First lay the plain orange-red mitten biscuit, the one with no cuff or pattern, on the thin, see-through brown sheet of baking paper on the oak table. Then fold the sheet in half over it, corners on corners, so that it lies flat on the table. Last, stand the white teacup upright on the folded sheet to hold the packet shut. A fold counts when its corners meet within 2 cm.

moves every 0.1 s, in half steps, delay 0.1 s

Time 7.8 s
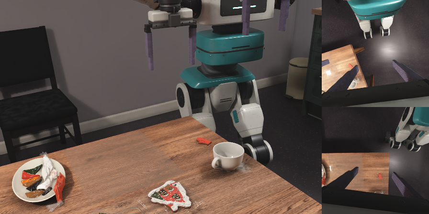C524 R508583510500600500596500529128e451517560 L586562528500600500595500530128e652506561

hold
R498500499500502500500
R493502496498506499500
R483508489498514496500
R474514482500526493500
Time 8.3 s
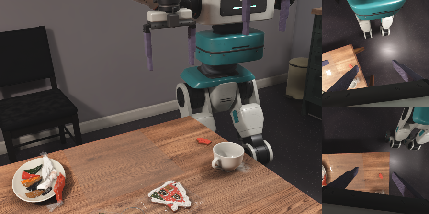C524 R506583509501600499597499524128e450520561 L586562528500600500595500530128e652506561

R466522479501534491500e482542512
R464532475500540490500e481554514
R465542474502546489500e482576505
R472556474506548487500e487588498
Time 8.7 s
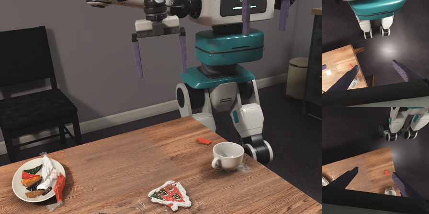C524 R498590504510600499599490493128e446533563 L586562528500600500595500530128e652506561

R482568473508548488500e496592492
R501576474511546491500e507596483
R520582475516544491500e519598472
R541580472516538494500e533592459
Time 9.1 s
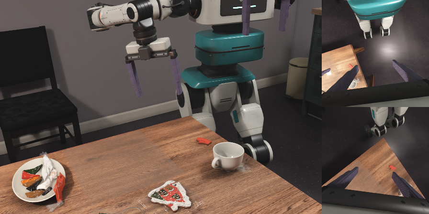C524 R498607498519598503589484458128e447555559 L585562528500600500595500530128e652505561

R558578472516532498500e545582448
R570568472513526502500e553568444
R576556474511520505500e558554443
R577544475507514507500e560540444
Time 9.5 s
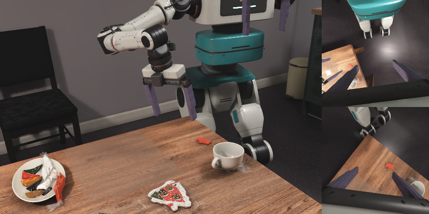C524 R513622492519598511578491439128e459571546 L585562528500600500595500530128e652506561

R573532477503510509500e558528447
R564522481502508511500e553518454
R553512483500506510500e544508464
R539506488498504506500
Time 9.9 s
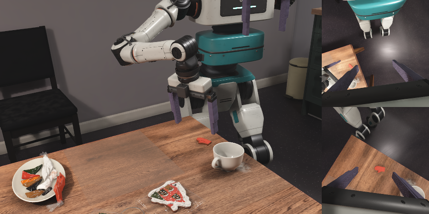C524 R527628487512599512575499433128e472575536 L585562528500600500595500530128e652506561

R524504492498502503500
R509502497499502502500
R501500498
hold
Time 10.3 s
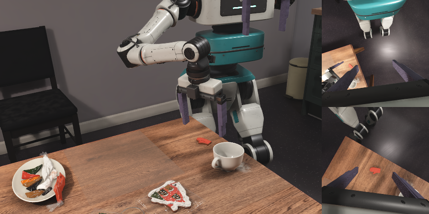C524 R530628486510599511573500432128e474576534 L586562528500600500595500530128e652506561

hold
R500520500496500502460
R500540500495500504460
R499546502495500504460
R499544502495500504500
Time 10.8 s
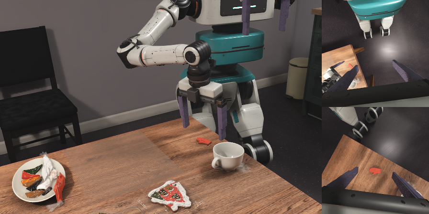C524 R531632486509599509573500432128e474577535 L585562528500600500595500530128e652506561

R499534502498500503460
R502524501
R500514500
hold
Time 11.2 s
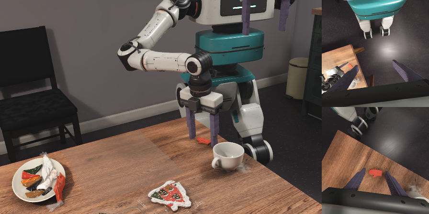C524 R530640487507600507573500432067e474579536 L586562528500600500595500530128e652506561

hold
hold
hold
R499504502
R500502500500500500497
R500500500
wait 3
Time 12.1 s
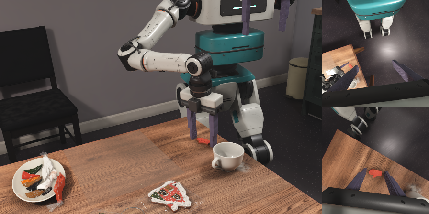C524 R530640487507600507573500432065e474579536 L586562528500600500595500530128e652506561

R500500500500500500497
hold
R500500500500500500497
hold
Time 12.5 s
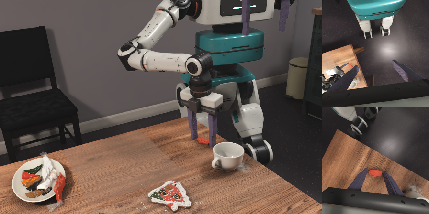C524 R530640487507600507573500432058e474579536 L585562528500600500595500530128e652506561

R500500500500500500497
hold
R500500500500500500497
hold
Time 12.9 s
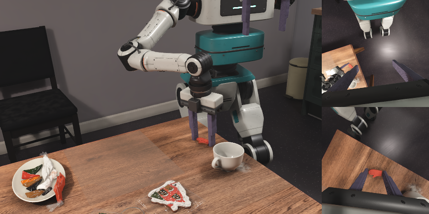C524 R530640487507600507573500432052e474579536 L585562528500600500595500530128e652506561

R500500500500500500497
hold
hold
R500500500500500500497
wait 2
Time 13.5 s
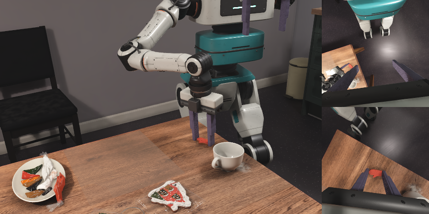C524 R530640487507600507573500432049e474579536 L585562528500600500595500530128e652506561

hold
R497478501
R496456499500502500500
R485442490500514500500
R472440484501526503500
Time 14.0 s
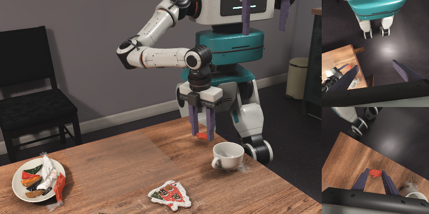C524 R529632486507600507570500429049e473576535 L586562528500600500595500530128e652506561

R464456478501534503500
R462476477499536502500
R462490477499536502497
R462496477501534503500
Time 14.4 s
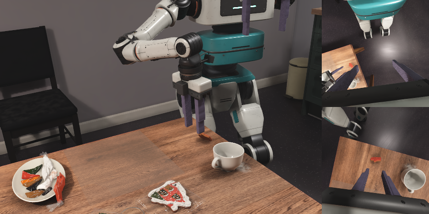C524 R521625481507600504549501413047e470573535 L585562528500600500595500530128e652506561

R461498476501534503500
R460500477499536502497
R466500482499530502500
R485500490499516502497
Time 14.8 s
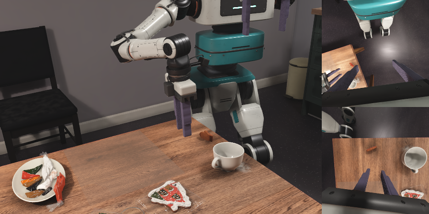C524 R513625476506600503525501403041e469571536 L585562528500600500595500530128e652506561

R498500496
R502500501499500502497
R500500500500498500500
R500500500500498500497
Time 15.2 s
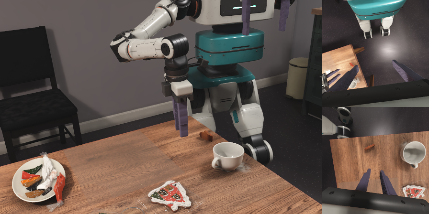C524 R512625476506600502523501403035e469571536 L585562528500600500595500530128e652506561

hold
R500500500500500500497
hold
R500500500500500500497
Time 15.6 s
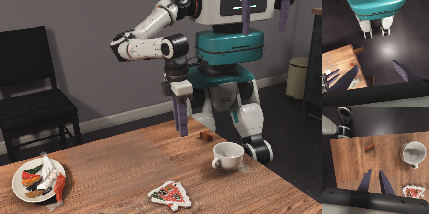C524 R512625476506600503524501403029e469571536 L585562528500600500595500530128e652506561

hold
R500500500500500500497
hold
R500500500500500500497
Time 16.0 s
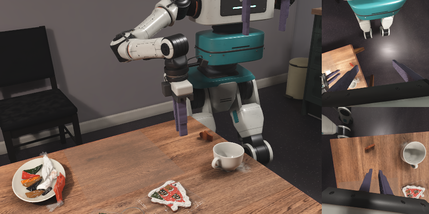C524 R512625476506600502524501403023e469571536 L585562528500600500595500530128e652506561

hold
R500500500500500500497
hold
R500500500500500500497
